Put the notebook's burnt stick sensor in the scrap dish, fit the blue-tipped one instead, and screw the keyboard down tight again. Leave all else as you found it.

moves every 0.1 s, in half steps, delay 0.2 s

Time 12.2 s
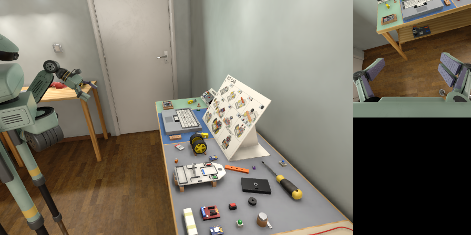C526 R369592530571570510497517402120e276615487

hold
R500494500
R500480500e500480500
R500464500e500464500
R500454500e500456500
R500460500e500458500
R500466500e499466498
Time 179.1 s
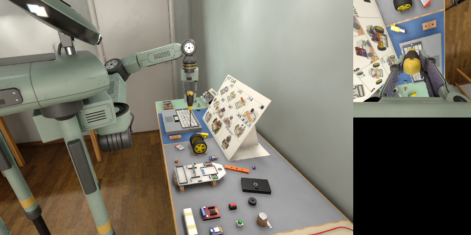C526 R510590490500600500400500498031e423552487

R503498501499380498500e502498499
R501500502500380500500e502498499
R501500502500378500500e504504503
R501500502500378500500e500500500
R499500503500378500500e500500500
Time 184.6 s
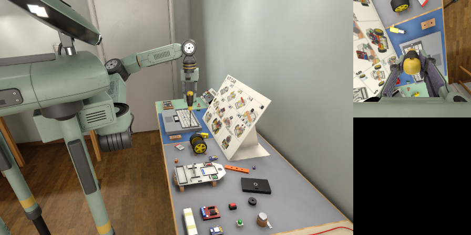C526 R510590490499600500400499505031e423552487

R503500501500388500500e503502501
R501498502499386498500e502498499
R502500504500386500500e501502502
R502500504500388500500e502504504
R501500502500388500500e500498500
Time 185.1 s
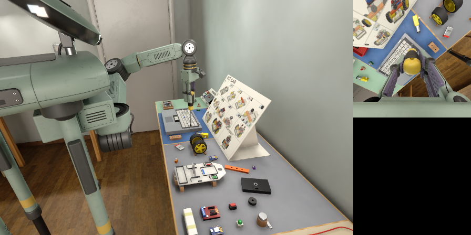C526 R511590490500600500445500417031e423552487

R499500503500388500500e500502500
R499498503502388499500e500500500
R501500502502396499500e499506503
R500508500500434500500
R500516500500480500500
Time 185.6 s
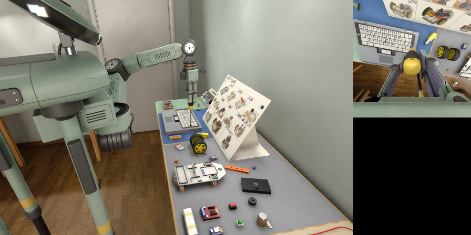C526 R511590491500600500543500410031e424552487

R500510500500530500500
R499504498500564500500
R501504497500586500500e505526513
R501504497498600501500
R502504499498606501500
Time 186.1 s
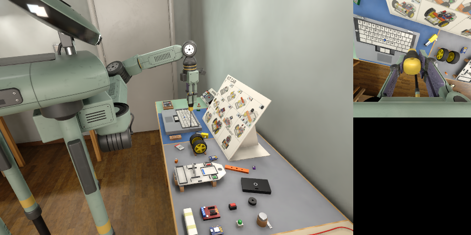C526 R511592491500600501533501406031e424555489

R499504498498608501500e505520509
R499504498500606500500e499508503
R499504498500604500500e497498499
R500504500500604500500e500500500
R497504499500606500500e497498499
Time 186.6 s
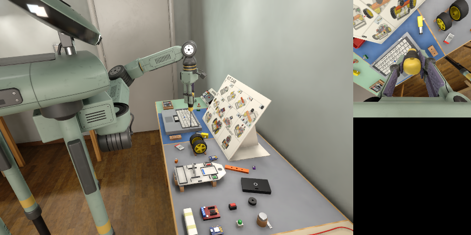C526 R511592490500600500443500418031e425561492

R497504499500606500500e497500499
R498504501500602500500e497500499
R500504500500580500500e496494497
R500504500500554500500
R500504500500530500500
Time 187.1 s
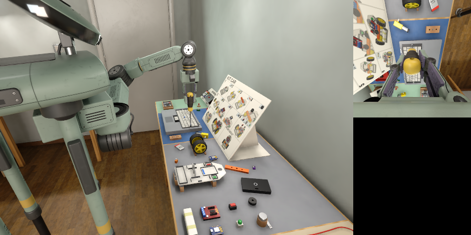C526 R510592490500600500400500496031e425560491

hold
hold
R500504500500530500500
R500504500500558500500e498504501
R500504500500560500500e494490494
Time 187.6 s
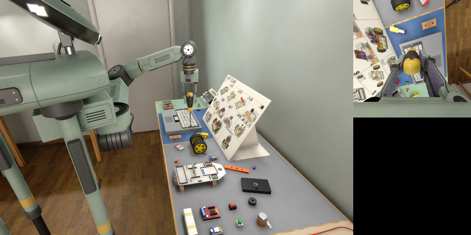C526 R510592490500600500401500515031e425560491

R500504500500548500500
R500504500500528500500
hold
R501504502500506500500
hold
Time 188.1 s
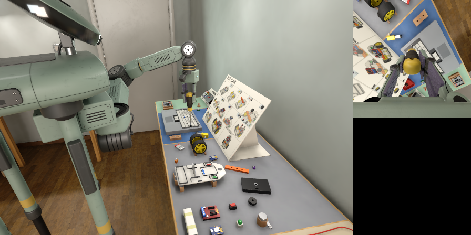C526 R510592490500600500414500550031e425560491

hold
R500492500500498500500
R499480503500486500500
R499470514500448500500
R496470530500410500500e492452477
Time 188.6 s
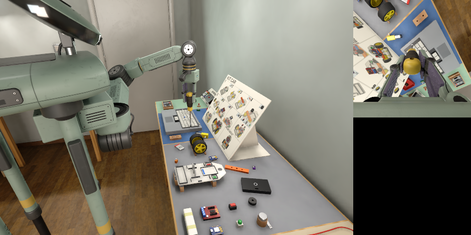C526 R510591490500600500413500550031e425560491

R495480541502392499500
R496488546502390499500e497482490
R497494548502390499500e501494497
R496498550500388500500e503500501
R494498551502388499500e505500502
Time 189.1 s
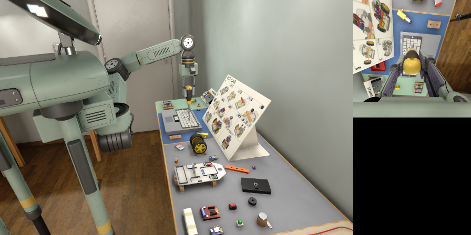C526 R509585499500600500406500467031e424551487

R494500551502390499500
R494500551502388499500e505502502
R493500550500388500500e508504502
R494502551500388500500
R492500552502388499500
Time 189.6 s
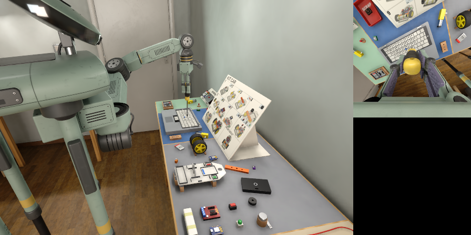C526 R507585513500600500480500402031e425551487

R491498550502388499500e510498501
R490498551502386499500e513506507
R491500550500388500500
R491500550500388500500
R490498549503390501500
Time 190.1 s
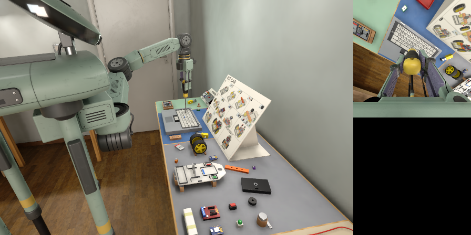C526 R505586527500600500574500433031e428551487

R490500549503388501500
R491500550502388499500e523502504
R490500549500390500500e525514509
R490502544500388500500e526510506
R491502542500386500500
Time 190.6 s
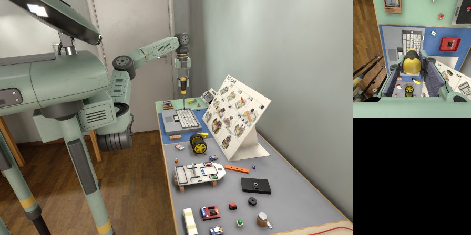C526 R503585540500600500596500528031e433549487

R492504534503390501500
R494506526503390501500
R496510523500390500500
R497510520500394500500
R498506513500434500500
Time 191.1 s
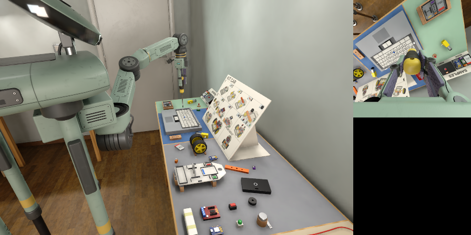C526 R501587550500600500524500597031e440550487

R499500503502476499500
hold
hold
R498506501
R496510500
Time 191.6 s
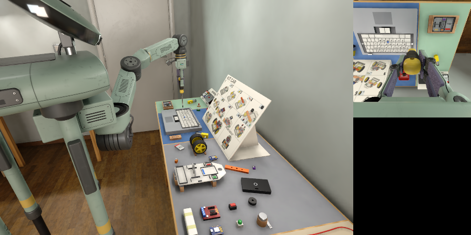C526 R500588552500600501484499599031e441550487

R496510500
R500508500
R502510499
R500510500
R498506501
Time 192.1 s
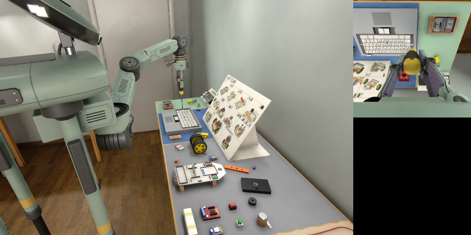C526 R500590552500600500484500599031e440551487

hold
hold
R501502502500536500500
R501502502500576500500
R504502503500600500500
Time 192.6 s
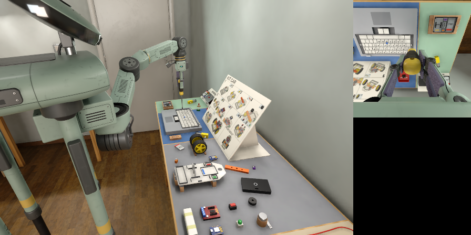C526 R500591552500600500487500599031e439551488

R504502503500610500500
R504502503500614500500
R501502502499614498500
R501502502499616498500
R503502501499618498500
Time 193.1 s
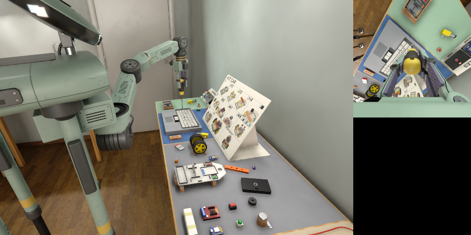C526 R500591552499600500573500568031e440554489

R504502500500614500500
R504502500500614500500
R503502501500616500500
R502502499499616498500
R502502499499614498500
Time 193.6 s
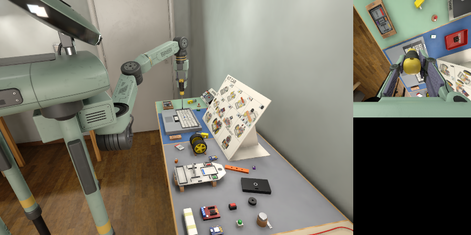C526 R501591552499600500595501468031e441556490

R502502499500616500500
R502502499500614500500
R501502497500614500500
R501502497499616498500
R499502498500614500500
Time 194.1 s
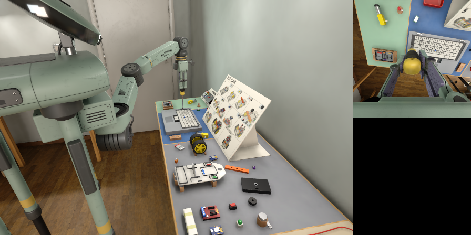C526 R501591552500600500519500402031e441558491

R499502498500616500500
R499502498500614500500
R500502500500614500500
R498502501498614501500
R498502501500616500500
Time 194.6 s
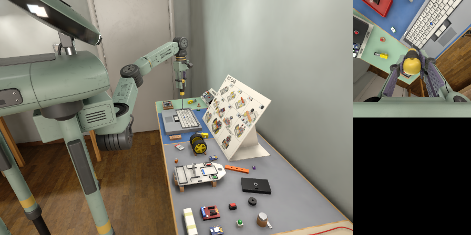C526 R501591551500600501424500435031e440560492

R497502499500612500500
R498502501500594500500
R500502500500570500500
R500502500500540500500
hold
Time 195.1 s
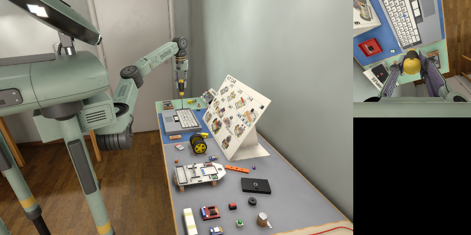C526 R500591551500600500403500525031e439562493

hold
hold
R500494500
R500488500500492500500
R502488499500452500500
R503494501500406500500
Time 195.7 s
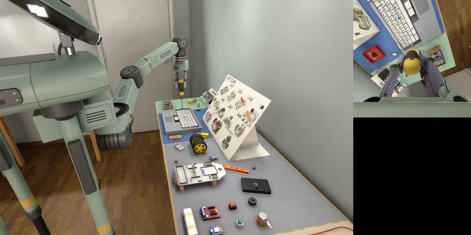C526 R500591551500600500407500536031e439562493

R503498501500384500500
R503500501502380499500
R503500501502378499500
R501500502500378500500
R501498502499380498500
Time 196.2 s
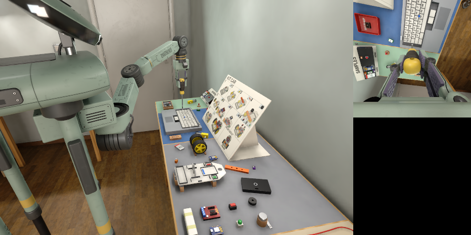C526 R501590551500600500409500459031e441560492

R501498502500382500500
R499500503500380500500
R501500502500380500500
R499500503500378500500
R499498503500378500500
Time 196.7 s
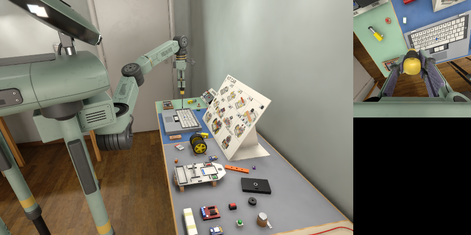C526 R501590552500600500496500400031e441558491

R499498503500382500500
R498500501500382500500
R498500501500380500500
R496500500500378500500
R497500499500380500500
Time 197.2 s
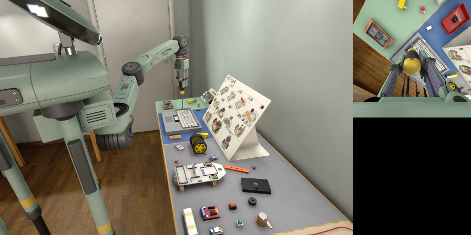C526 R501590552500600500587500452031e442557490

R497498499500380500500
R497498499501380502500
R497500499500380500500
R497500499500378500500
R498500496500386500500
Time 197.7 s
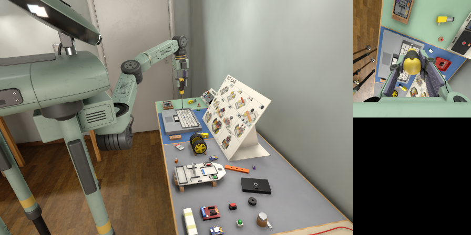C526 R500590552500600500582500557031e441554489

R499508498500428500500
R500514500500478500500
R501512502500534500500
R501504502500574500500
R501504502500600500500
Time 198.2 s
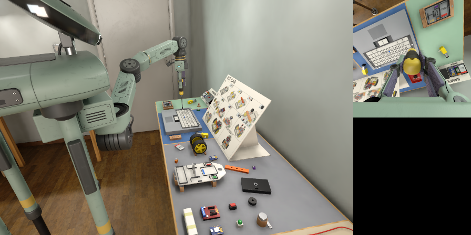C526 R500591552500600500521500598031e440553489

R501504502500612500500
R503504501500616500500
R504504503500620500500
R503504501498618501500
R503504501500620500500
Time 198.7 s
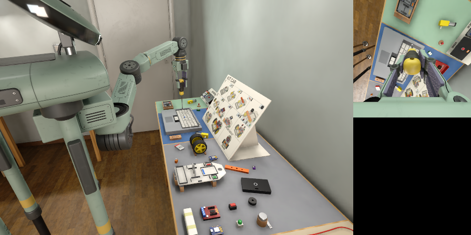C526 R500591552500600500588500547031e440555490

R502504499500618500500
R502504499498618501500
R502504499498618501500
R502504499498618501500
R502504499500622500500
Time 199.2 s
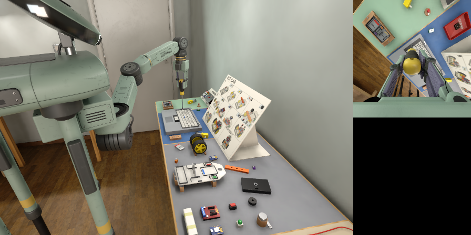C526 R501591552500600500583500445031e440558491

R501504497500620500500
R501504497500618500500
R499504498498618501500
R499504498498618501500
R499504498498618501500
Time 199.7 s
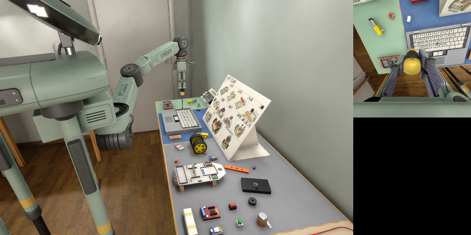C526 R501591551500600501491501400031e440560492

R497504499498620501500
R497504499500620500500
R497504499500618500500
R498504501498614501500
R498504501498598501500
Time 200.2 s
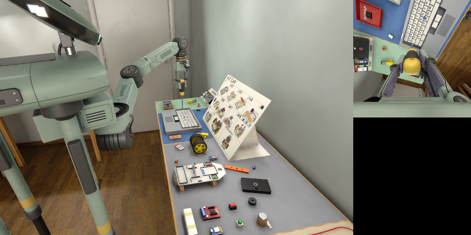C526 R501592551500600500408500461031e439561492

R500504500500574500500
R500504500500542500500
hold
hold
R500504500500502500500
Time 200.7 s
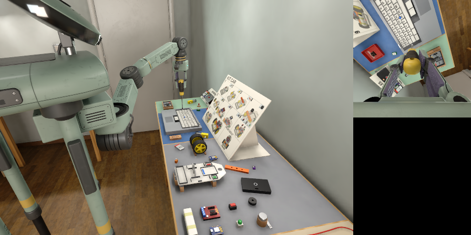C526 R500592551500600500406500534031e439562493

R500502500
R500496500
R500488500500492500500
R502488499500452500500
R504494498500406500500
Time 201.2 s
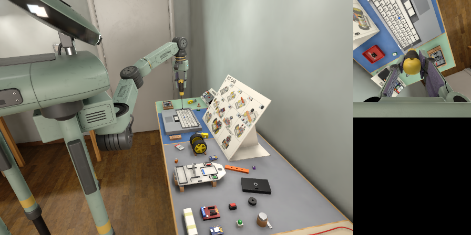C526 R500591551500600500407500536031e439562493

R503500501500384500500
R503500501500380500500
R503498501500380500500
R501498502500382500500
R501500502500380500500
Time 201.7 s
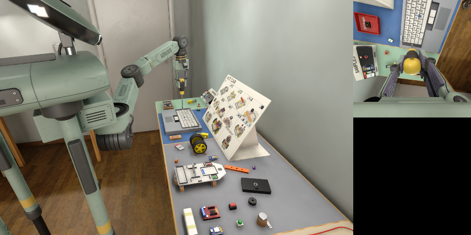C526 R501590551500600500409500458031e441560492

R501500502502382499500
R501500502502380499500
R499500503500380500500
R499498503500378500500
R499498503500382500500
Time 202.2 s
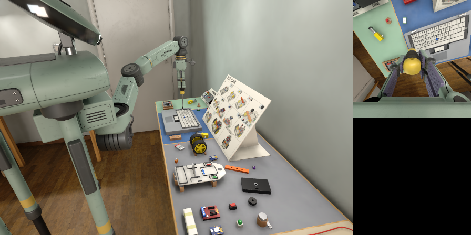C526 R501590552500600500496500400031e441559491

R499500503500380500500
R498500501500380500500
R496500502500378500500
R496498502502382499500
R497498499500378500500
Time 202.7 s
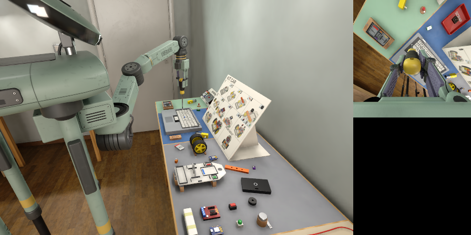C526 R501590552500600500588500453031e442557491

R497500499500378500500
R497500499500380500500
R497500499500380500500
R498498496500378500500
R499500498500386500500
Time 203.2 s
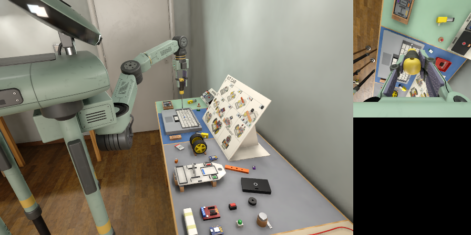C526 R500590552500600500582500557031e441555490

R499508498500432500500
R500516500500480500500
R500512500500532500500
R501504502500572500500
R501504502500600500500
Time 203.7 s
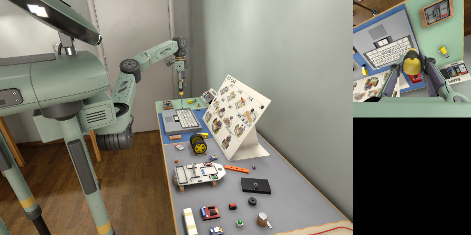C526 R500591552500600500521500598031e440554489

R502504504500612500500
R504504503500616500500
R504504503500620500500
R503504501500618500500
R503504501500618500500
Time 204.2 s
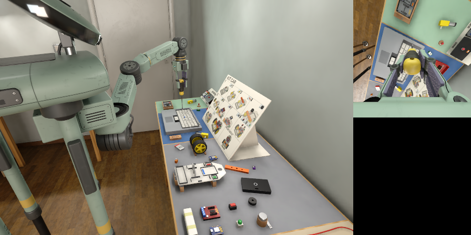C526 R500592552500600500588500547031e440556490

R504504500500622500500
R502504499498618501500
R502504499498618501500
R502504499499618498500
R501504497500620500500
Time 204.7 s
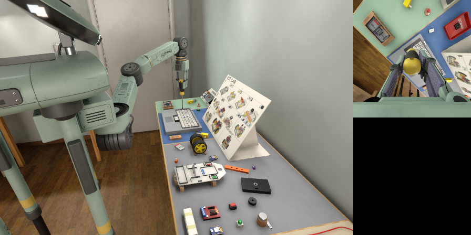C526 R501592552500600500583501445031e441558491

R501504497500618500500
R502504499498618501500
R500504500498620501500
R499504498500618500500
R497504499500622500500
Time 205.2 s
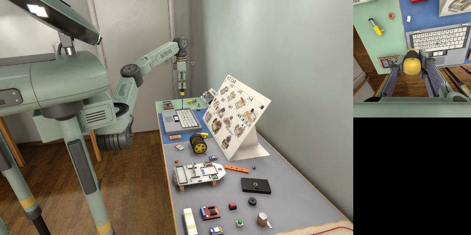C526 R501592552500600500490500400031e440560492

R497504499498618501500
R499504498500618500500
R497504499500618500500
R498504501500616500500
R498504501498596501500
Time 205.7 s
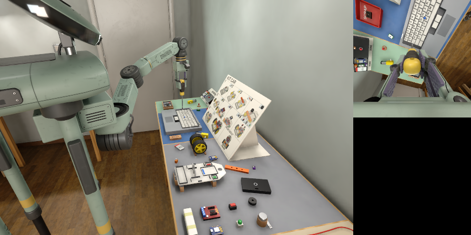C526 R501592551500600500408500461031e439561492

R500504500500574500500
R500504500500542500500
R500504500500516500500
hold
hold
